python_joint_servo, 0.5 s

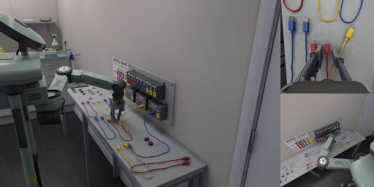R joints -76 107 89 121 84 94 39, 617 161 23, -3 26 -97, 99 11 0, 28. Torso joints 597. Base. Camera 212 -1123 678, 39 86 -34, 91 -41 1
arm.servo_j([-1.319, 1.870, 1.557, 2.112, 1.470, 1.634, 0.680])
arm.gripper.move(0.028)
torso.move(0.597)
base.move(0.000, 0.000, 0.000)

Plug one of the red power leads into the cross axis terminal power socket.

arm.servo_j([-1.321, 1.868, 1.561, 2.111, 1.472, 1.631, 0.683])
arm.gripper.move(0.000)
